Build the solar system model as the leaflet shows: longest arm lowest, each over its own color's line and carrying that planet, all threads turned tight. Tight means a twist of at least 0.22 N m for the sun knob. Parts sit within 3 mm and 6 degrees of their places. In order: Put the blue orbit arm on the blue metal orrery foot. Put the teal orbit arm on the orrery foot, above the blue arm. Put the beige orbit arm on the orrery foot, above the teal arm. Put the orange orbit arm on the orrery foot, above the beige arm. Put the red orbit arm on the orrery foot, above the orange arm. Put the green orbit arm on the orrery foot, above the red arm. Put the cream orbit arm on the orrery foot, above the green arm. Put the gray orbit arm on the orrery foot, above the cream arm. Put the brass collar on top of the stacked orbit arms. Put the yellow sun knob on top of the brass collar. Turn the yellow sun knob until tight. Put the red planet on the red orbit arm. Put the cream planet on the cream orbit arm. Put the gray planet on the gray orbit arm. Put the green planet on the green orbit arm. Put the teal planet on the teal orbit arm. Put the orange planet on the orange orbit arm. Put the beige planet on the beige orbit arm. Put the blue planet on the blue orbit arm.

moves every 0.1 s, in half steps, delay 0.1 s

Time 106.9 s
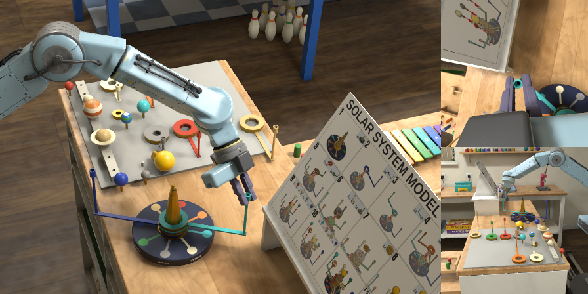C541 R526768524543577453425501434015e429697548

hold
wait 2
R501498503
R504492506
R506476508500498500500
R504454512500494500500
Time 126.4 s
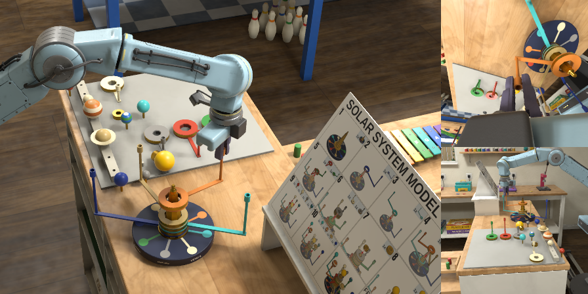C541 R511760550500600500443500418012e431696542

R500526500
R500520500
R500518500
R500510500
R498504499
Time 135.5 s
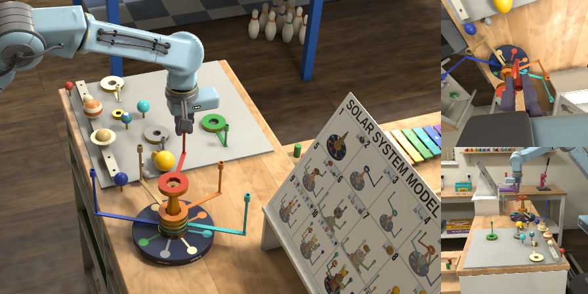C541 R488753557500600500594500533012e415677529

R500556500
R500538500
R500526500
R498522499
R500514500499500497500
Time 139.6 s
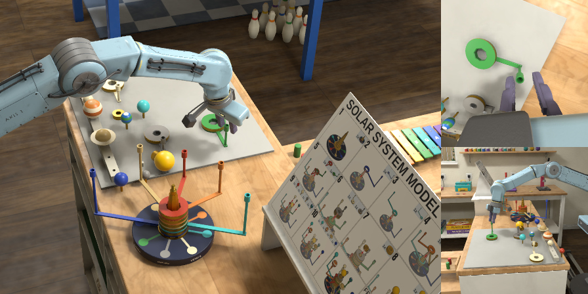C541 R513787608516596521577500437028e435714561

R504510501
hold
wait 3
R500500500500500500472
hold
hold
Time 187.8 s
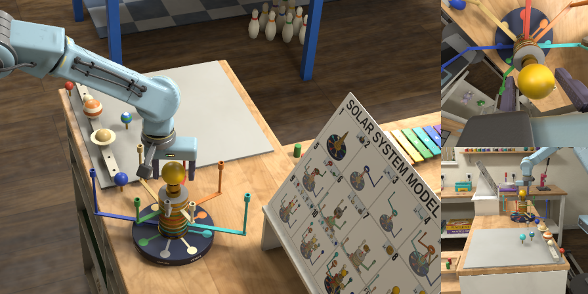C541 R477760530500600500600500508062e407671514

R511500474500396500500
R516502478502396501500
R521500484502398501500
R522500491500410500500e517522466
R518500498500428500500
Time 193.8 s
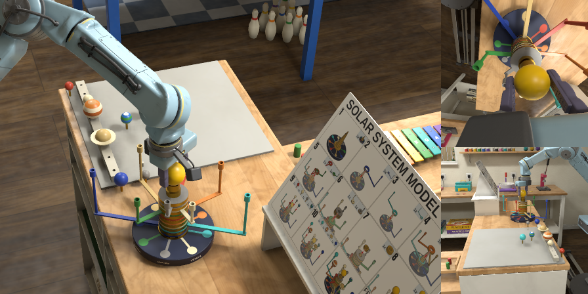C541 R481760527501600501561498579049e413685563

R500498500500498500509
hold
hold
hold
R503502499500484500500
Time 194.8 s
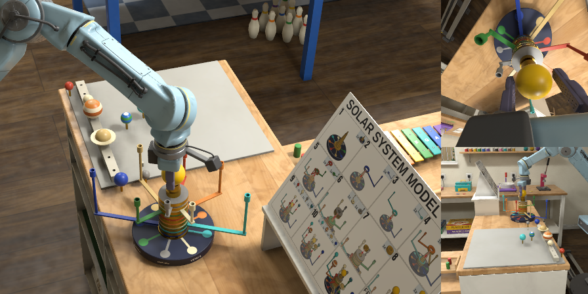C541 R484760525501600501514499599058e414682555

R528498510500382500500
R524500515499386502500
R520500520500382500500
R517500523500384500500
R510500525500386500500
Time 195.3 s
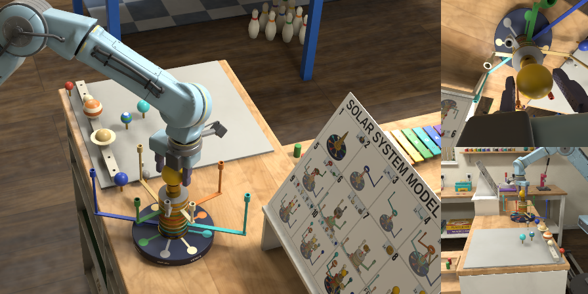C541 R491760528501600501413500549058e416680544

R504500529500382500500
R498500529500384500500
R492500527500384500500
R487500525499384502500
R480500520499384502500
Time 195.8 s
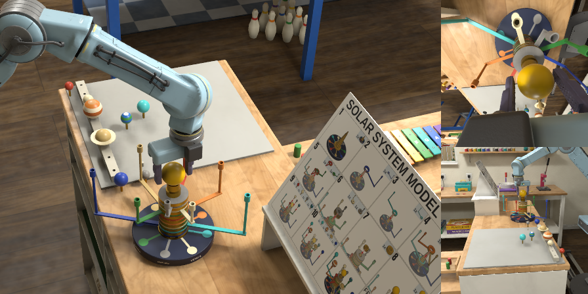C541 R491760535501600501416501446058e416678538

R477500517500382500500
R473500511500384500500
R472500507500386500500
R472500501500390500500
R473500492500388500500
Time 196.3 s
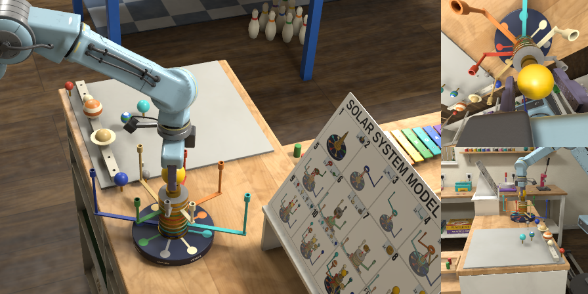C541 R484760539501600500509500400058e412674531

R475498487500388500500
R478500484500390500500
R481500481500392500500
R487500476500392500500
R492500474500394500500
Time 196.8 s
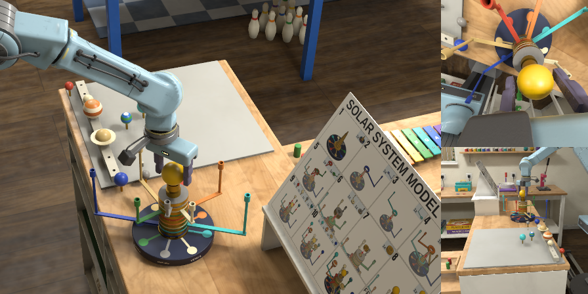C541 R478760535501600500590499456058e408671521

R497500473500394500500
R502500475499396502500
R506500477499400502500
R513500477502398501500
R516500480502400501500
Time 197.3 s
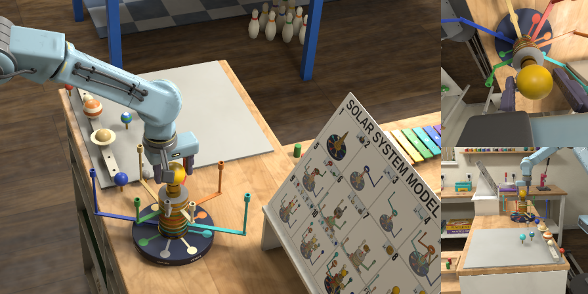C541 R479760528501600500586499550058e408672511

R518502485500402500500
R520500492500410500500
R516500497500428500500
R511500500500464500500
R502500501500490500500
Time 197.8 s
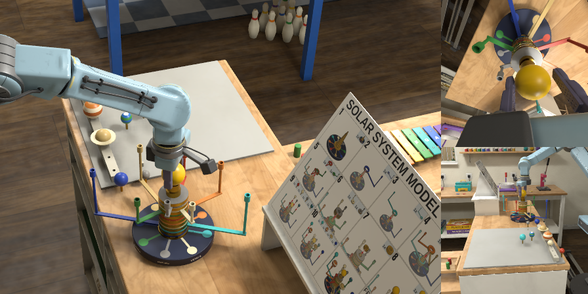C541 R483760525501600501525499597058e411676503

hold
hold
R500500500500502500490
hold
hold
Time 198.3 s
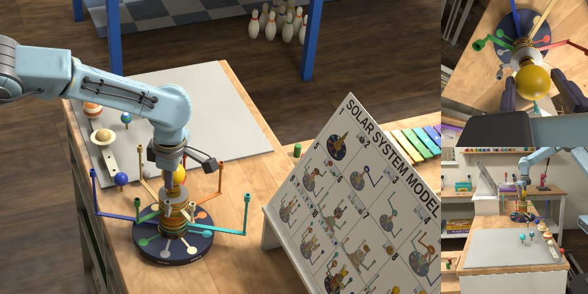C541 R483760525501600501524499597051e412676503

R500500500500500500497
hold
hold
R498500499500510500500
R493500502500534500500
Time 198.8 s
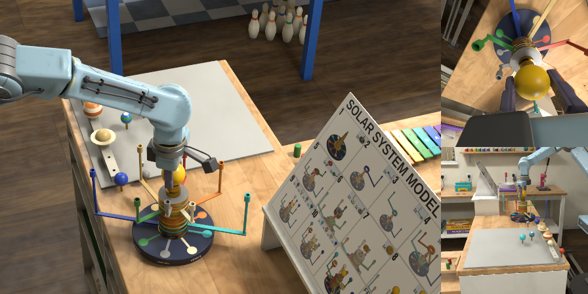C541 R483760525501600501525499597049e412676503

R489500507500562500500
R486500510500586500500
R485500514500600500500
R487500519500606500500e490486528
R491500520500608500500
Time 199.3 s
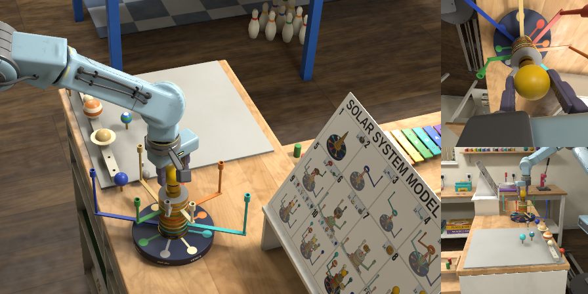C541 R480760528501600501582499557049e409673508

R494500521500604500500
R498500523500604500500
R503500522500604500500
R507500522500604500500
R512500519500608500500
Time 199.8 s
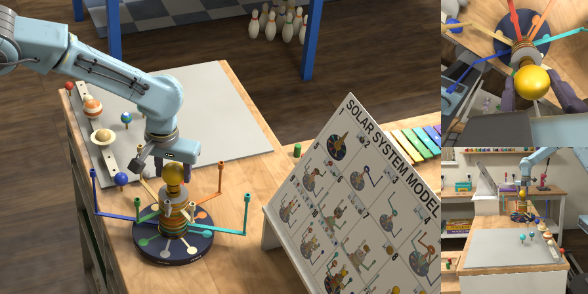C541 R479760534501600501593499462049e408671518

R515500518500608500500
R518500515500610500500
R522500510500610500500
R523500506500612500500
R523500500500610500500
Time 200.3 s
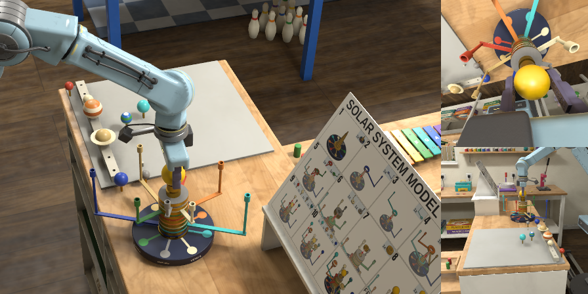C541 R484760537500600501516501401049e411673528

R523500495500612500500
R522500491498612499500
R519500488498610499500
R516500485500612500500
R511500481500608500500
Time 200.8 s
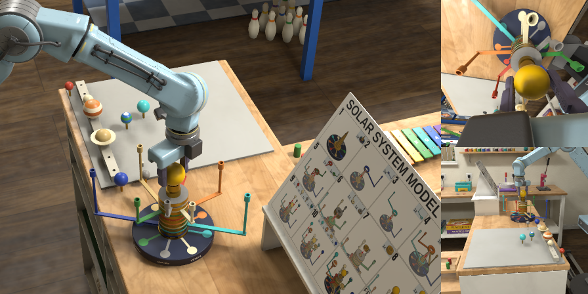C541 R490760535500600501423501436049e414677536

R507500479498610499500
R504500478498610499500
R497500478500610500500
R493500478500610500500
R490500481500610500500
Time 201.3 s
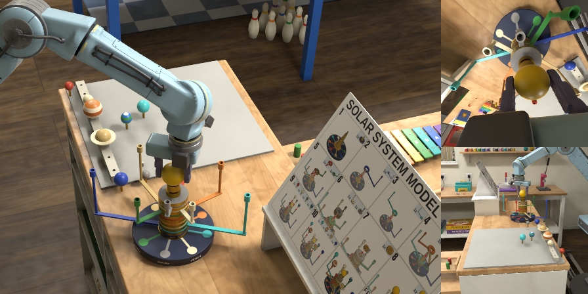C541 R491760529500600501406500534049e416680542

R485500484500610500500
R481500487500610500500
R480500491500612500500e490504533
R478500496500612500500e490504535
R477500500500610500500
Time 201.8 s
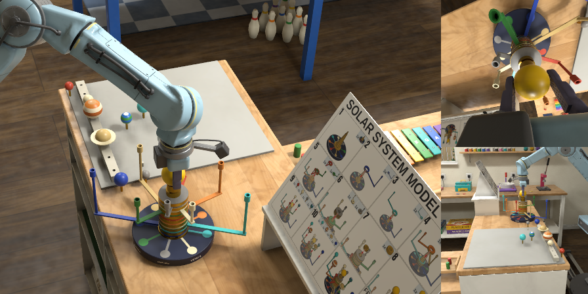C541 R487760526501600502471499596049e415681551

R477500505499608502500
R480500508499596502500
R484500509500582500500e502538566
R491500507500550500500e504536554
Re502518524
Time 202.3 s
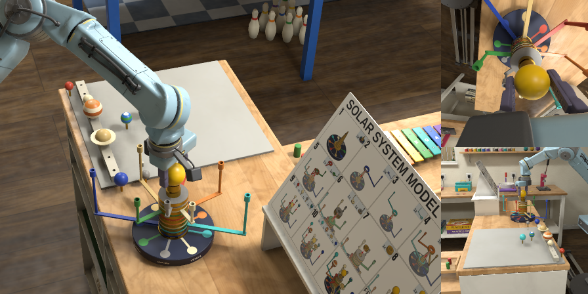C541 R481761527501600501564498577049e413686564

hold
hold
R500500500500500500500
R499500502500500500509
hold
hold
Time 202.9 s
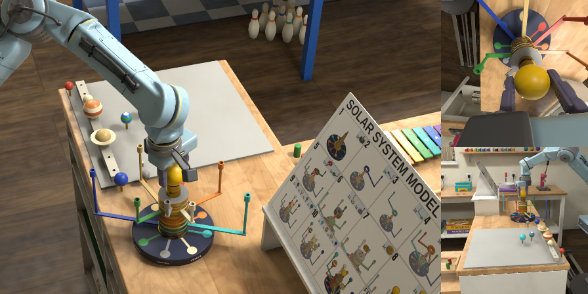C541 R481761527502600501566498575050e413688567

hold
R500500500500496500500
R505500493500472500500
R508500488499444502500
R515500486499416502500
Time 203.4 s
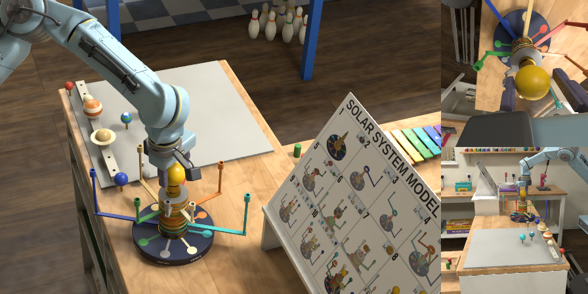C541 R481761527502600501560498580058e413688566

R523500489500394500500
R527498495501384498500
R527500503500386500500
R528500510500382500500
R526500516500384500500
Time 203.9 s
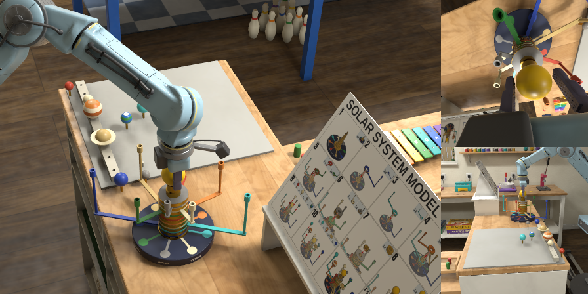C541 R488761525501600501460500592058e415683553

R520498520500382500500
R515498524500384500500
R510500525500384500500
R505502527499384502500
R496500528499386502500
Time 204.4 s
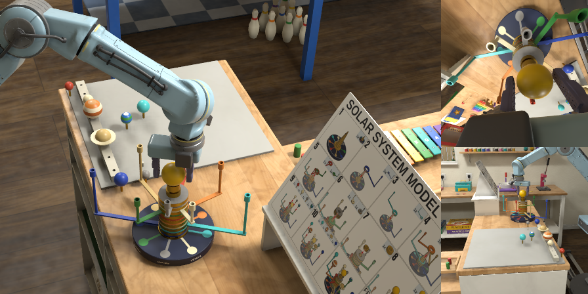C541 R492760531501600501400501505058e417681544

R491500526500386500500
R485500524500384500500
R482500521500384500500
R477500517500386500500
R473498511500384500500
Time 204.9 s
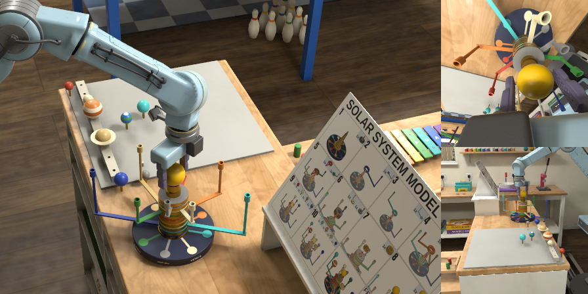C541 R489760537501600500440501420058e414677537

R471500504499382502500
R471500498499382502500
R473500492500388500500
R475500487502390501500
R479500482500390500500
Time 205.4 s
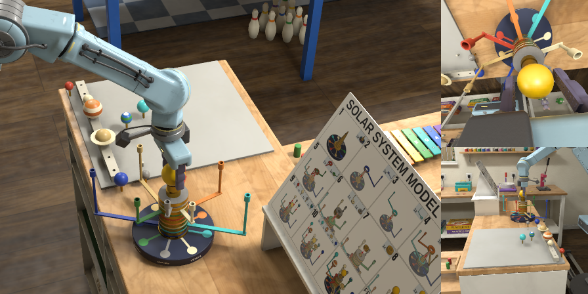C541 R481760538501600500552500415058e409672528

R484500479500394500500
R488498479500396500500
R492500474500392500500
R499500474500396500500
R502500475502396501500
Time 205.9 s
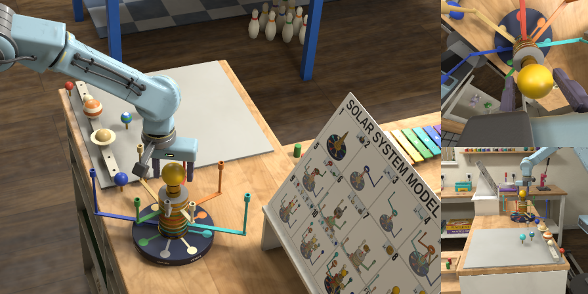C541 R478760531501600500600499499058e407670518

R509502476502398501500
R513500477500396500500
R517500481500396500500
R519502488500404500500
R519500494500416500500
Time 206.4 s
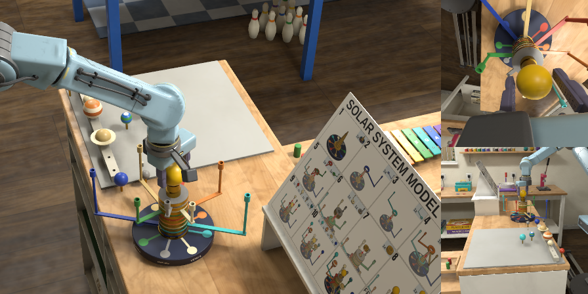C541 R481760526501600501559499581058e409673508

R513500500500448500500
R504500499500482500500
hold
hold
R499500502500502500490
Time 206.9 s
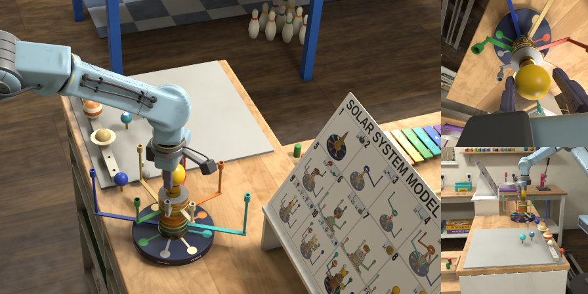C541 R483760525501600501530499595058e411675505

hold
hold
R500500500500500500496
hold
hold
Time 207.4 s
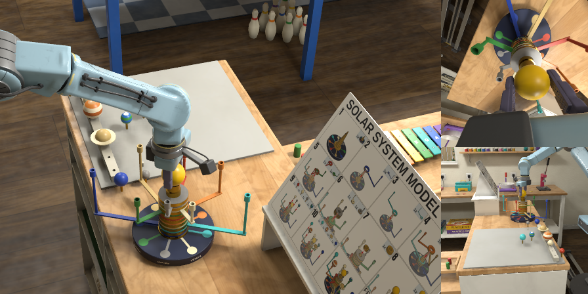C541 R483760525501600501530499595049e411675505

R500500500500502500500
R495500502500524500500
R490500505500552500500
R486500510500578500500
R485500514500594500500
R487500519500602500500
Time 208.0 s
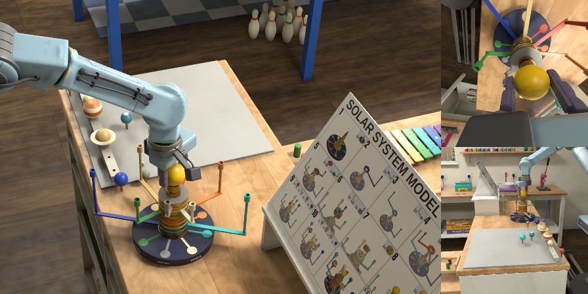C541 R481760527501600501569499573049e410674508

R491500520500604500500
R494500521500604500500
R498500523500606500500
R503500522500604500500
R507500522500606500500
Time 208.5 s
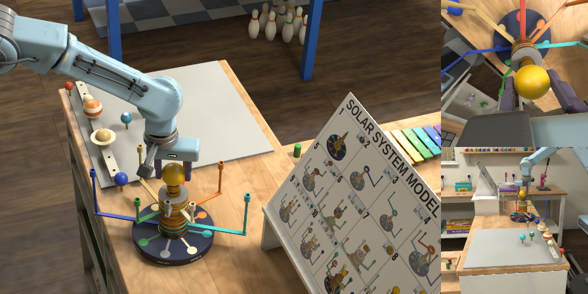C541 R479760532501600500599499483049e408671518

R510500520500606500500
R515500518500608500500
R518500515500610500500
R519500511500610500500
R521500506500610500500
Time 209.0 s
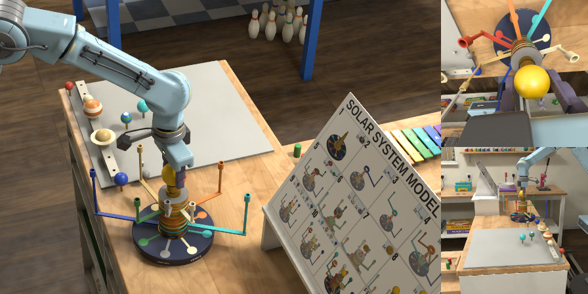C541 R483760537500600501537500407049e410672528

R523500502500610500500
R522500497500612500500
R520500492498610499500
R517500489498608499500
R516500485500612500500
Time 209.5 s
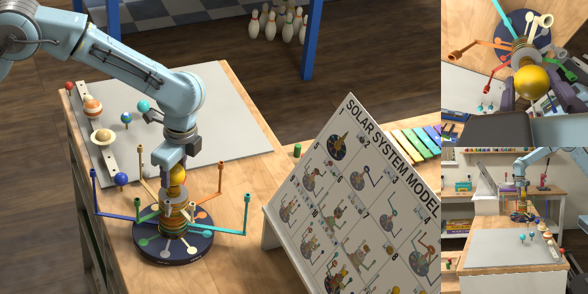C541 R489760536501600501439501421049e413676536

R511500483500610500500
R507500479500612500500
R503500480500610500500
R497500478500612500500
R494500481500608500500
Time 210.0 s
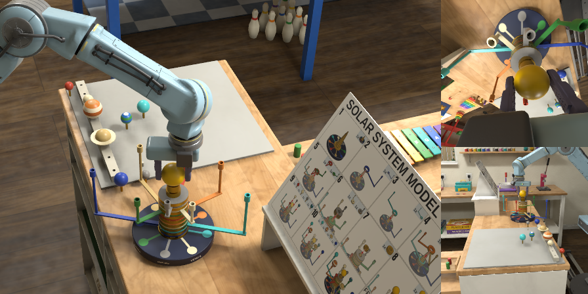C541 R491761531501600501400501502049e416680543

R490500481500612500500
R485500484500610500500
R481500487500612500500
R479500493500608500500
R478500496500608500500
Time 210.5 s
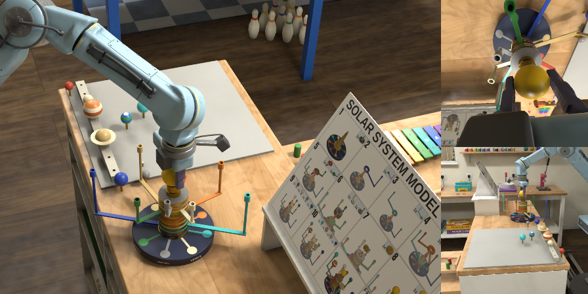C541 R487761526501600501459499591049e415682552

R477500500500612500500e493512542
R477500505499610502500
R480500510500604500500
R483500511500588500500e498532552
R488500509500562500500e504536548
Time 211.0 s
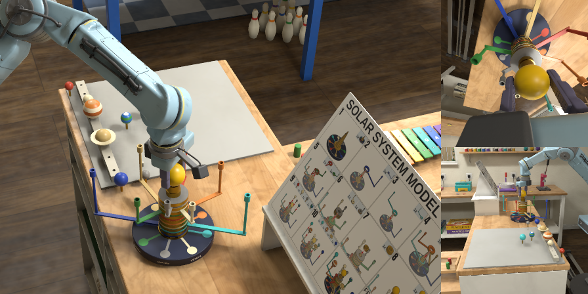C541 R482761526502600501555498584049e414686564

R496500505500528500500e503522527
hold
hold
R500500500499498502510
R500500500499498502509
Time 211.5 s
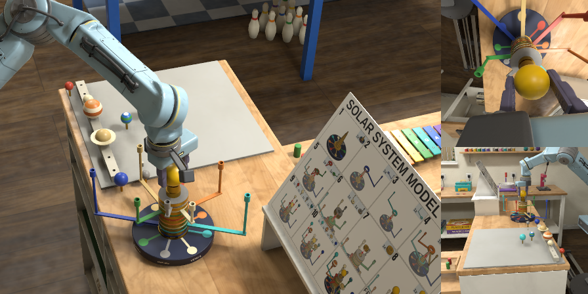C541 R481761527502600501571498571049e414691570

hold
hold
R500500500500494500500
R502500494500472500500
R507500487500444500500
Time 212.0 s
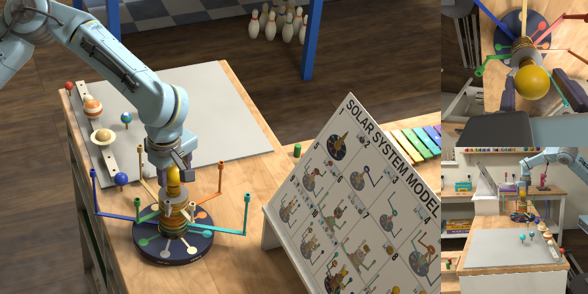C541 R481761527501600501570499572058e414691570

R516502485500414500500
R521502488500398500500
R525500494500390500500
R528498499500388500500
R528498506500388500500
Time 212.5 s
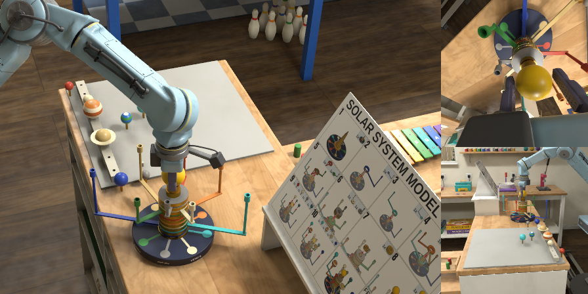C541 R485761525501600501499499600058e415685559

R523500513500388500500
R521500518500390500500
R518500521500390500500
R513500524499388502500
R508500526499388502500
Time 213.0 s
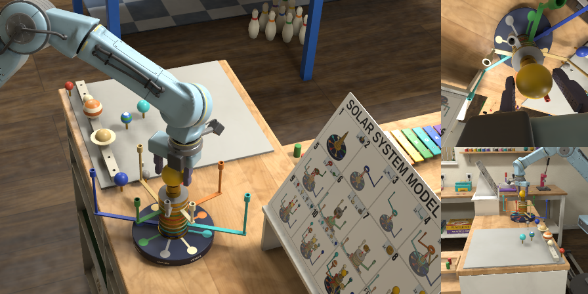C541 R491761528501600501413500549058e417682548

R503500527502390501500
R496500528502388501500
R489500526500390500500
R486500522500390500500
R481500519500388500500
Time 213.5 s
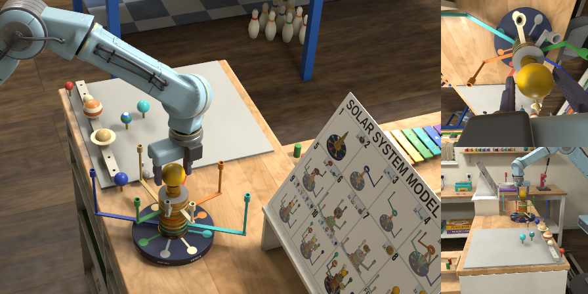C541 R490761536500600501420501440058e416679541

R476500515500388500500
R473500511500388500500
R473500503500390500500
R473500499500388500500
R473500492500388500500
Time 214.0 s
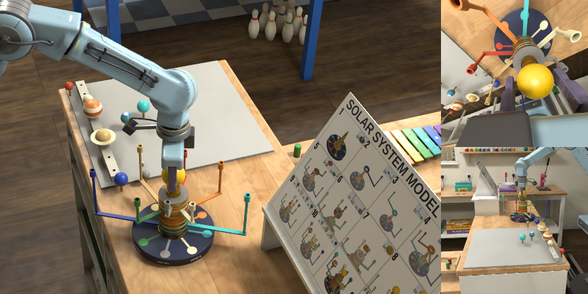C541 R485761539501600500502500400058e411674533

R475498487500390500500
R479498482500390500500
R483500481500392500500
R489500477500394500500
R492500474500394500500
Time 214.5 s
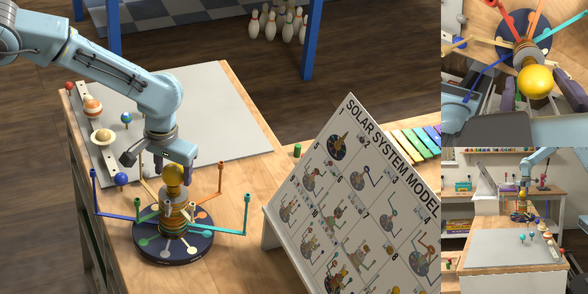C541 R478761535501600500587499451058e407671523

R499500474500396500500
R504500478500406500500
R511502483502416501500
R510500491502446501500
R506500496500480500500
